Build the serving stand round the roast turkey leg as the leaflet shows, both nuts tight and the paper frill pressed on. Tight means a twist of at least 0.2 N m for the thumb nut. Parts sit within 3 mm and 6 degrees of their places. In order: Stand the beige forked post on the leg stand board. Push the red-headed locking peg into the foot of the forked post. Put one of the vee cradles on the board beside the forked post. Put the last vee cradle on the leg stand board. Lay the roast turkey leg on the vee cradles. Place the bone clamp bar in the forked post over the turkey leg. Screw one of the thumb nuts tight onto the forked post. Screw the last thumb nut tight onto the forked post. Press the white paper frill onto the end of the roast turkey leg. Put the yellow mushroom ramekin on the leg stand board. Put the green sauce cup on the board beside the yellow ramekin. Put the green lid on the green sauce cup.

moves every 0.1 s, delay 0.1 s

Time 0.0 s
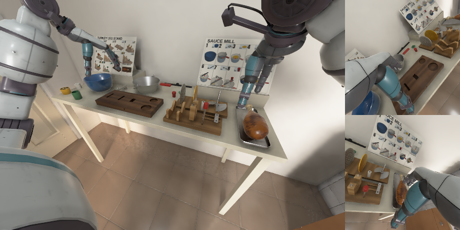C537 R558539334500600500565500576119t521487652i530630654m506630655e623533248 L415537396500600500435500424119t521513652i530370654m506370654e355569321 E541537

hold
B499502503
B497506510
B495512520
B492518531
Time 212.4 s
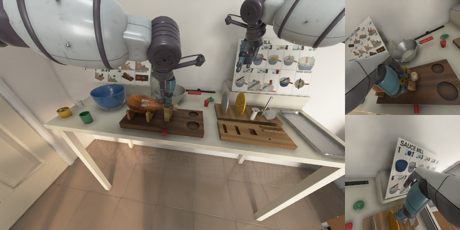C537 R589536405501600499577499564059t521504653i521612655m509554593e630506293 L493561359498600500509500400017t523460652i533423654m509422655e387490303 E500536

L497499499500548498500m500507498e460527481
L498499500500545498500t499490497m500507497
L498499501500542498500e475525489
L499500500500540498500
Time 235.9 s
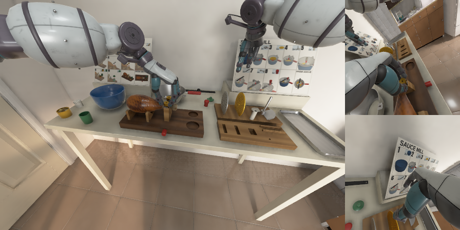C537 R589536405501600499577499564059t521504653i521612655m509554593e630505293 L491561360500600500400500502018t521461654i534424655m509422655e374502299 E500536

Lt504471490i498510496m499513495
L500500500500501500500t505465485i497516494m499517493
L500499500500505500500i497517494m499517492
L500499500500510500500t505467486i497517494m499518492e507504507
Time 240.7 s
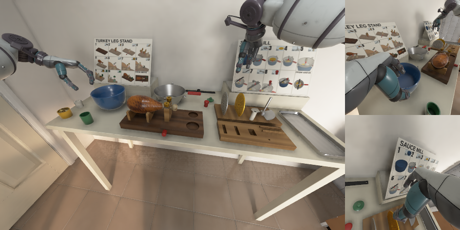C537 R589537406501600499577499564059t521504653i521612655m509554593e630506293 L377556399546586477438512422057t521481654i533403654m509403654e352525284 E500536

L432514522490472499500
L445527518492477500500
L462544513495484500500
L481550508498491501500
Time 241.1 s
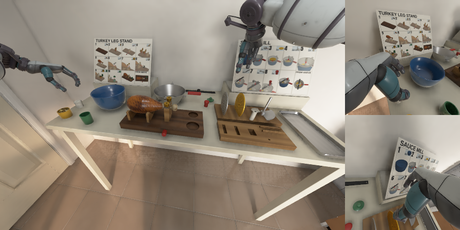C537 R589537406501600499577499564059t521504653i521612655m509554593e630506293 L352564406555582483469502405057t521481654i533403654m509403654e357528290 E500536

L492540504
L499522502
L502511500
L502504500
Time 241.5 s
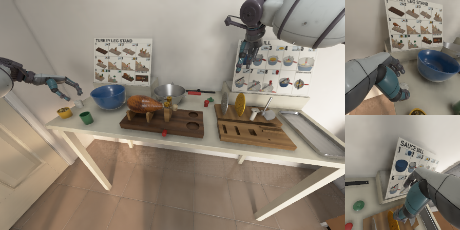C537 R589537406501600499577499564059t521504653i521612655m509554593e630506293 L349578408556582486474501403057t521481654i533403654m509403654e358536291 E500536

L501502500
hold
hold
hold
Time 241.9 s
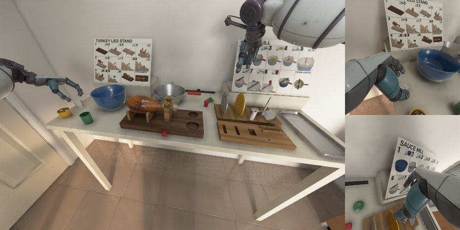C537 R589537406501600499577499564059t521504653i521612655m509554593e630506293 L349579408555582486474501403057t521481654i533403654m509403654e357536290 E500536

L500501500
L501508498499500500500
L501517497
L501523497499499499500
L501523499
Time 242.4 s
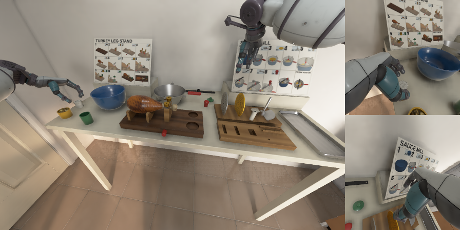C537 R589537406501600499577499564059t521504653i521612655m509554593e630506293 L349582407555582485474500403057t521481654i533403654m509403654e357538290 E500536

L501517500
L501512500
L500506500
hold
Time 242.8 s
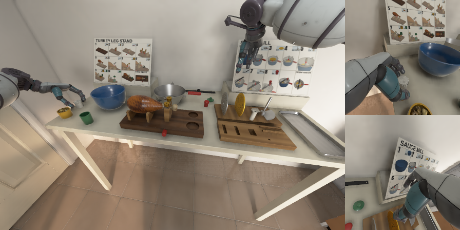C537 R589537406501600499577499564059t521504653i521612655m509554593e630506293 L350589407556581485475500403057t521481654i533403654m509403654e356541289 E500536

hold
hold
Lt500493500i500503500m500503500
Lt500490500i500507500m500507500
Lt500488500i500510500m500510500
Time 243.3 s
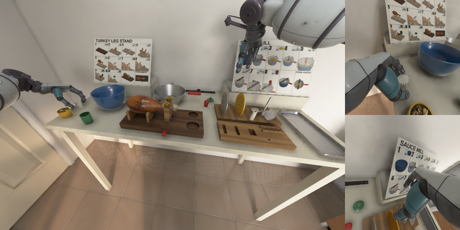C537 R589537406501600499577499564059t521504653i521612655m509554593e630506293 L350590407556581485475500403055t521479654i533404654m509403654e356542289 E500536

Lt500488500i500510500m500511500
Lt500495500i500510500m500511500
Lt500500499i501500500m500501500
Lt501492497i500502499m500502498
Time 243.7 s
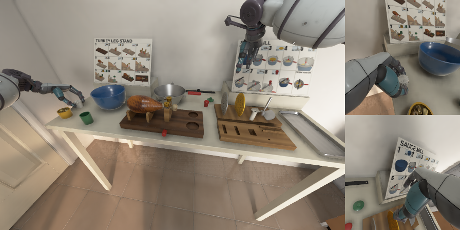C537 R589537406501600499577499564059t521504653i521612655m509554593e630506293 L350590407556581485475500403033t521468654i534415655m509415655e356542289 E500536

Lt502482495i499504498m499504497
Lt502478494i499509498m499509497
L500496500t501480495
L500491500i499510498m500510497
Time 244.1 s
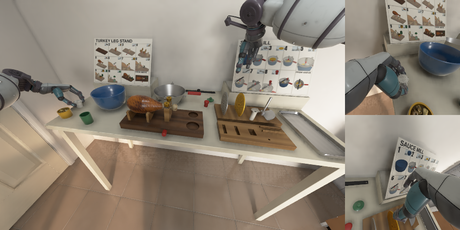C537 R589537406501600499577499564059t521504653i521612655m509554593e630506293 L350590407556581485475500403031t522466652i534414654m509414654e356542289 E500536

L500475500t501482495
L500454500
L503436500500500501500
L507430498500500502500
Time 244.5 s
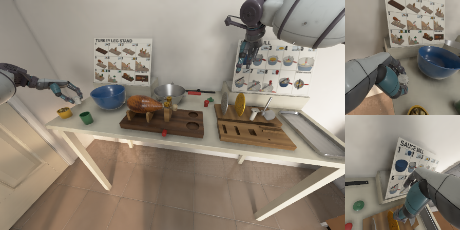C537 R589537406501600499577499564059t521504653i521612655m509554593e630506293 L350580407556581485475500403031t522466653i534415654m509414654e356538288 E500536

L517438496500501505500e491467487
Re500504501 L530451493500502508500e483470475
L543464489500502511500e480474471
L554475486500502513500e481481470
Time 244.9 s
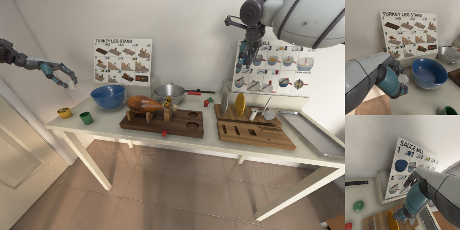C537 R589536406501600499577499564059t521504653i521612655m509554593e630506293 L356556406550585485474498403031t522466653i534415654m509414654e352525283 E500537

L564480485501502515500e485481474
L570489482501503517500e490482479
L572493482501503518500e496481487
L572497482501503518500e502480496
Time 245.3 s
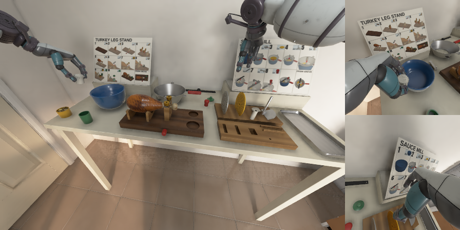C537 R589535405501600499577499564059t521504653i521612655m509554593e630505293 L379547399531594484472493404031t522466653i534415654m509414654e346516273 E500536

L572499483501502517500e507482504
L571498483501502517500e512482511
L572498482500503517500e517486519
L572498482500503518500e523483525
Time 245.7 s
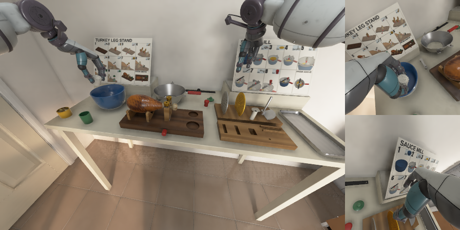C537 R589536405501600499577499564059t521504653i521612655m509554593e630506293 L406547392506599485472488405031t522466653i534415654m509414654e348509273 E500536

L572499482500503518500e529484531
L572499483500503518500e534484534
L571500482500503518500e540482536
L571500483500502518500e548474536
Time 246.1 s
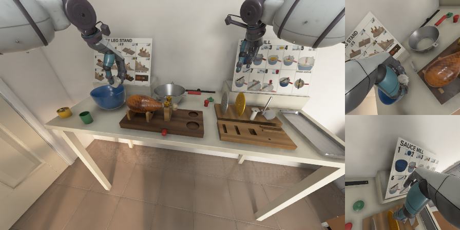C537 R589536405501600499577499564059t521504653i521612655m509554593e630506293 L434546385481597486472481406031t522466653i534415654m509414654e359503284 E500536

L571500482500502518500e553483540
L572499482500503518500
L572501482500503518500
L571500482500503519500e574474532
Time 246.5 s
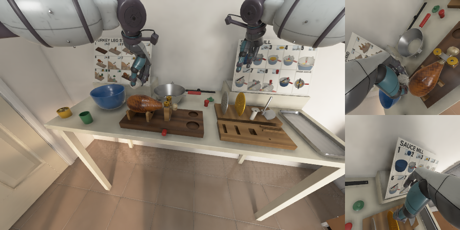C537 R589536405501600499577499564059t521504653i521612655m509554593e630506293 L461546378457590488475476406031t522466653i534415654m509414654e379495300 E500536

L571501482501502519500e579475528
L572500482501502518500e584477523
L571502482500503518500e586483519
L570506482500503518500e589489515
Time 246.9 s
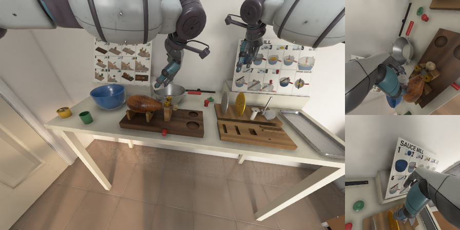C537 R589536405501600499577499564059t521504653i521612655m509554593e630506293 L489545370436576491479471407031t522466653i534415654m509414654e410486311 E500536

L567513483501503517500e589492509
L557530485501502514500e578501506
L541545489500502511500e561512506
L519556495500501506500e534523510
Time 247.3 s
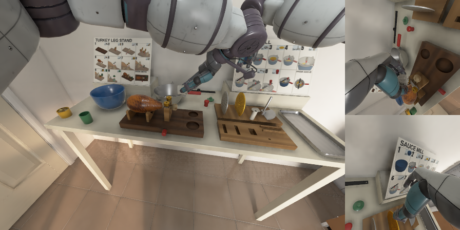C537 R589536405501600499577499564059t522504653i521612655m509554593e629506293 L514550364420559493483467407031t522466653i534415654m509414654e445483316 E500537

L501554500e511525511
L490535502
L488514501
L492500500
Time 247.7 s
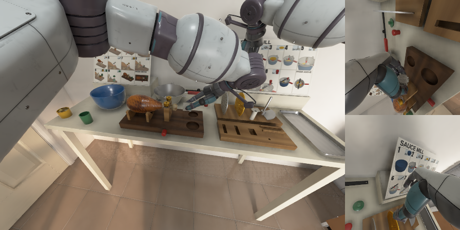C537 R589536405501600499577499564059t521504653i521612655m509554593e630506293 L518570362416554494484465407030t522466653i534415654m509414654e453492319 E500536

L496500500
L498500500
hold
hold
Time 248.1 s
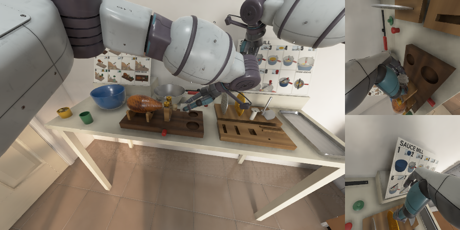C537 R589536406501600499577499564059t521504653i521612655m509554593e630506293 L515570363417555494484466407030t522466653i534415654m509414654e451492320 E500536

L500500500
hold
hold
hold
L497501499500502502500
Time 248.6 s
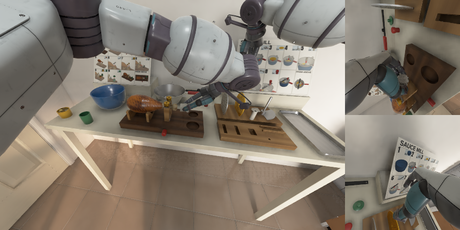C537 R589536406501600499577499564059t521504653i521612655m509554593e630506293 L515570363417555494484466407030t522466653i534415654m509414654e451492319 E500536

L494502498501505503500
L492501498
L492500500500502501500i498510498
L493500501
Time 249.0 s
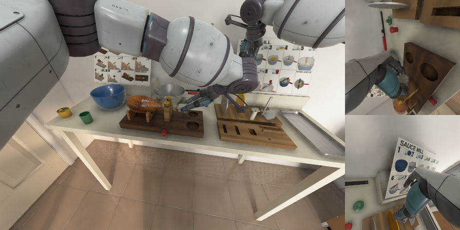C537 R589536406501600499577499564059t521504653i521612655m509554593e630506293 L513570362415553499481466408030t522466653i534415654m509414654e449491319 E500536

L493500502
L494500502
L495499501
L498500500
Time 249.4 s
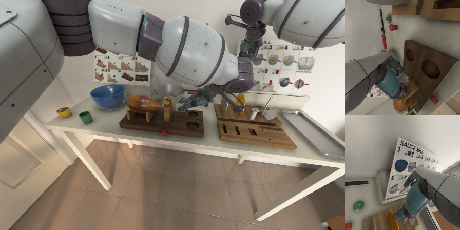C537 R589536405501600499577499564059t521504653i521612655m509554593e630506293 L510570363415552498481466408030t522466653i534415655m509414654e447491319 E500536

hold
hold
L495500501
L489499501
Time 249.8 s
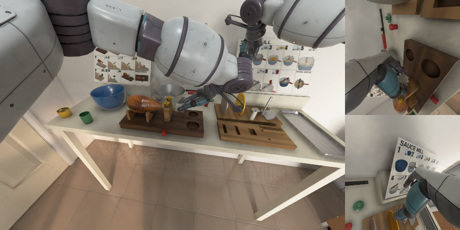C537 R589536405501600499577499564059t521504653i521612655m509554593e630506293 L510570363415552498481466408031t522466653i534415655m509414654e446491319 E500536

L488499501e492496498
L491499501
L495499501
L495500501
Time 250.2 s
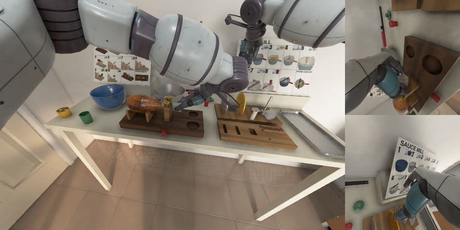C537 R589536405501600499577499564059t521504653i521612655m509554593e630506293 L507570363415552499480466408030t522466653i534415655m509414654e443489319 E500536

L495501501
hold
Lt500483496i498511497
hold
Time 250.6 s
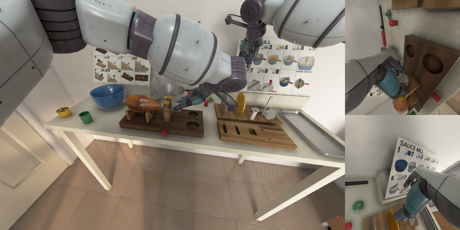C537 R589536405501600499577499564059t521504653i521612655m509554593e630506293 L506570364415552498481466408030t522466653i534415655m509415654e442489318 E500536

hold
L497500500
L496500500
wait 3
L500501500
L502501500
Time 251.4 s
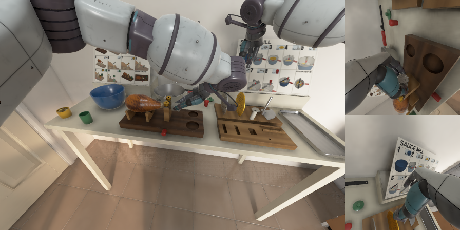C537 R589536405501600499577499564059t521504653i521612655m509554593e630506293 L505570364415552498481466408030t522466653i533415654m509415654e442489318 E500536

L503500500t499482495m500508497
L502498500
hold
Lt499486497i499507498m500506498
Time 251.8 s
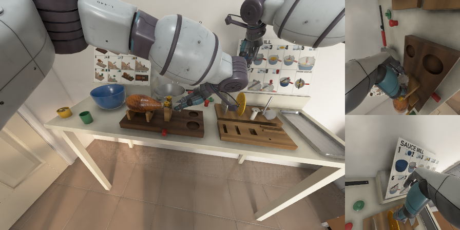C537 R589536405501600499577499564059t521504653i521612655m509554593e630506293 L506570364415552498481466408031t522466653i533415654m509415654e443489319 E500536

Lt500495499i500503499m500502499
Lt500501500i500499500m499500500
Lm500499500
Lt500501500
Lt500501500i500499500m500499500
L500500500t500503500i500497500m500497500
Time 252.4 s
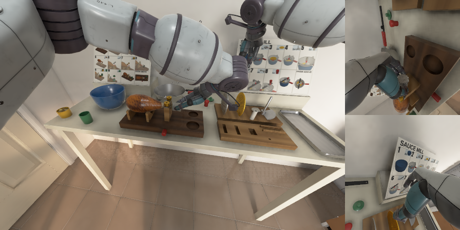C537 R589536405501600499577499564059t521504653i521612655m509554593e630506293 L507569364415552498481466408034t522468653i533413654m509413654e443489319 E500536

Lt499509500i500493500m500494500
Lt499510500i500490500m500492500
Li500494500m500495500
Li500499500
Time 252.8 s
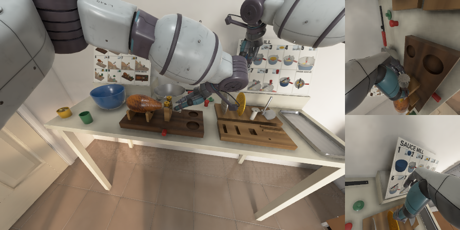C537 R589536405501600499577499564059t521504653i521612655m509554593e630506293 L507569364415552498481466408049t521476653i533406655m509407654e443489319 E500536

L501500500i500502500
L506497499
L513493498
L518482497
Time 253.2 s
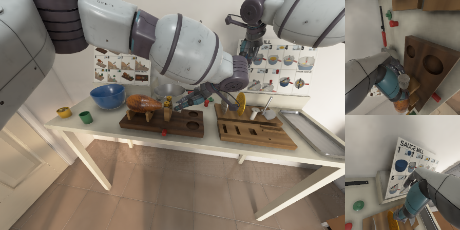C537 R589536405501600499577499564059t521504653i521612655m509554593e630506293 L507569364415552498481466408054t521479653i533405655m509405654e444489319 E500536

L519470497e514485493
L502459499499498494500e490480491
L479453503497494486500t500499500i500501500e457482490
L454462508496491478500t500496500i500504500m500504500e425493491
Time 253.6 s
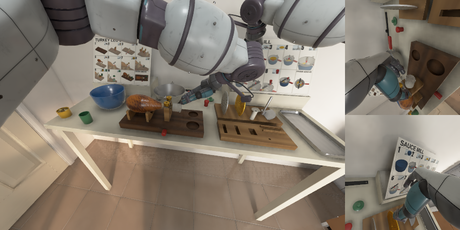C537 R589536405501600499577500564059t522504653i521612655m509554593e629506293 L513559362416554498480466408054t521479653i534405655m509405654e446485316 E500537

L442476511495489473500t500495500i500505500e409506489
L437488512494487470500i500505500m500504500e404517486
L438492511494486469500t500496500i500505500m500504500e405525481
L438493510495487470500t500496500i500505500m500504500e409529475
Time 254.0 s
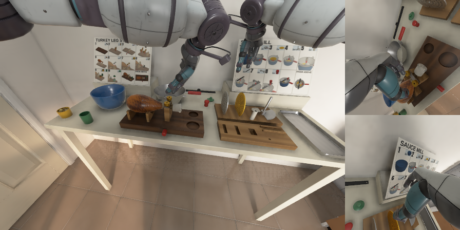C537 R589536405501600499577499564059t522504653i521612655m509554593e630506293 L495548366440578483481466408045t521475653i533410655m509409654e414485312 E500536

L437493509495487470500i500505500m500504500e414533470
L436493510494487470500t500496500i500505500m500504500e420535465
L436495510494487469500t500496500i500505500m500504500e426537461
L437496510494487469500t500496500i500505500m500504500e433540459
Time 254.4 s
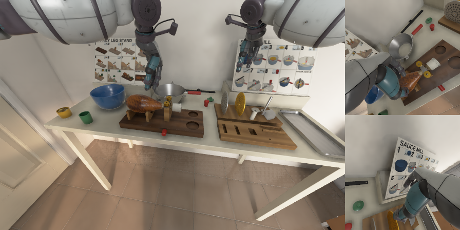C537 R589536405501600499577499564059t521504653i521612655m509554593e630506293 L472546369481593470484467407035t521471653i533416655m509414654e380497301 E500536

L437497509495487470500t500496500i500505500m500504500e440540457
L437499509495487470500t500496500i500505500m500504500e447538455
L438504508495487470500t500496500i500505500m500504500e454539456
L441516508495488471500t500495500i500505500m500504500e460540457
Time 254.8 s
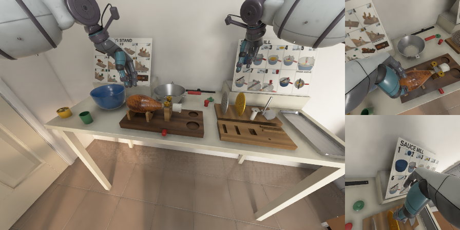C537 R589536405501600499577499564059t521504653i521612655m509554593e630506293 L449544372525590464486466407024t521466653i534423655m509419654e355513284 E500536

L447532507495489473500t500495500i500505500m500504500e467541460
L464550505496492481500t500495500i500505500m500504500e477536470
L484561502t500495500i500506500m500504500e488528484
L502551500t500495500i500506500m500504500e496517495
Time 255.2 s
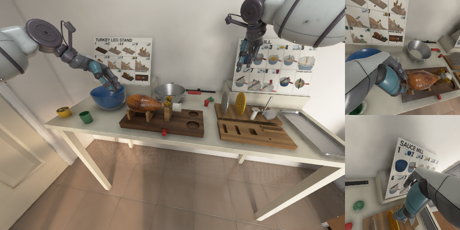C537 R589535405501600499577499564059t521504653i521612655m509554593e630506293 L430554375560572465488465407013t522460653i534429655m509424654e342528269 E500536

L509530499t500495500i500505500m500504500e499509499
L510511498t500495500m500504500e500501500
L506504498t500495500m500504500e500501500
Lt500495500m500504500
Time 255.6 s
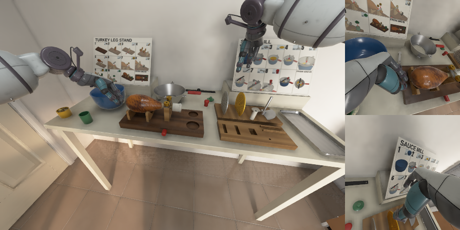C537 R589536405501600499577499564059t521504653i521612655m509554593e630506293 L431569375561571465487464407001t522454653i534435655m509430654e341532268 E500536

L501502500m500505500
Lt500497499i500502499m500501500
Lt501490497i499505498m500503498
Lt501484495i498507497m500506497
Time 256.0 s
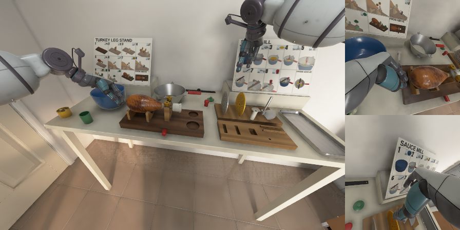C537 R589536405501600499577499564059t521504653i521612655m509554593e630506293 L432569375561571465488465407000t522450653i534436655m509434654e341533268 E500536

Lt502480492i497510496m499508496
Lt502483493i498509496
Lt502486495i498508497m499505498
Lt502483493i497509496m500507496
Li497509496
L503500501t502484494m500506497
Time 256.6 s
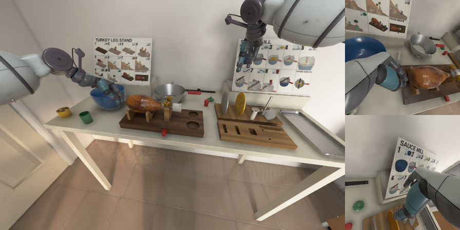C537 R589536405501600499577499564059t521504653i521612655m509554593e630506293 L432569375561571465488465407000t521446652i533436654m509436653e341533268 E500536

L506501501t502483493m499507497
L509502502
L508502501
L506501501
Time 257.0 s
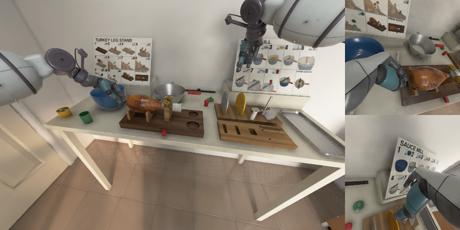C537 R589536405501600499577499564059t521504653i521612655m509554593e630506293 L435570375561571465488465407000t521445652i534436654m509436653e342533269 E500536

L504500500
L503500499
L503500499
L503500499
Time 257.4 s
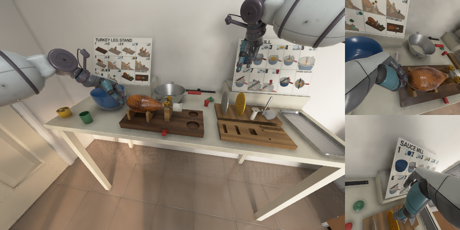C537 R589535405501600499577499564059t521504653i521612655m509554593e630506293 L436570375561571465488465407000t521445652i534436654m509436653e342533270 E500536

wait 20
L501500500
hold
hold
hold
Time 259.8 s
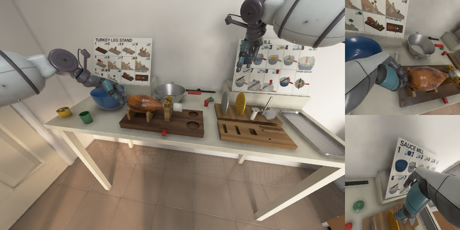C537 R589535405501600499577499564059t522504653i521612655m509554593e630506293 L437570375561571465488465407000t521445652i533436654m509436653e342533270 E500536

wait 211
L502500500
hold
L503500499
hold
L501500499
L499500500
L497500501
L496500501
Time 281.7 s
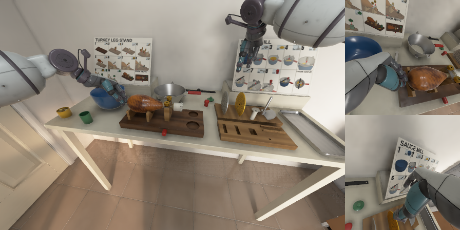C537 R589536405501600499577499564059t521504653i521612655m509554593e630506293 L437570375561571465488465407000t521445652i533436654m509436653e342533270 E500536

L494499501
L492498501
L493498501
hold
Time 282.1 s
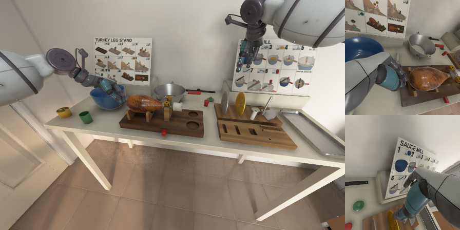C537 R589536405501600499577499564059t521504653i521612655m509554593e630506293 L434569376561571465488465407000t521445652i534436654m509436653e342533269 E500536

hold
hold
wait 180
L496489501e500492499
L491476501501501500500t502484493m499506496
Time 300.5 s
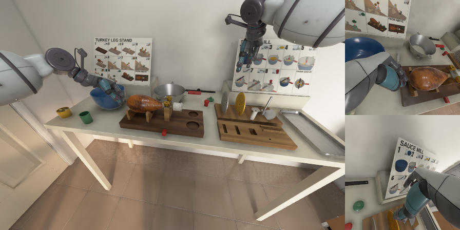C537 R589536405501600499577499564059t521504653i521612655m509554593e630506293 L434569376561571465488464407000t521445652i534436654m509436653e342533269 E500536

L479462502504504502500t501498498i500497500m500495500
L466461502507508506500t500525502i502475502m501473502
L450471504511513509500t501538503i503462502m501460502
L439489504513516511500t500540501i500471500e495496491
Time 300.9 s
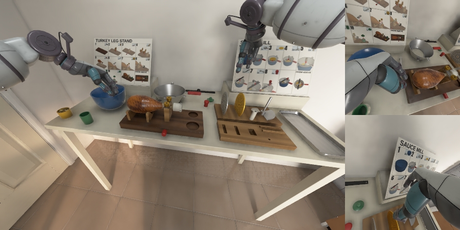C537 R589536406501600499577499564059t521504653i521612655m509554593e630506293 L423556377555576466483470406018t522458653i535421656m509418655e341530268 E500536

L432501504515518512500t500525499i498480498m499482499e494499489
L431502504515518512500e494500489
L432502503515518512500e494500488
L432504503515518513500
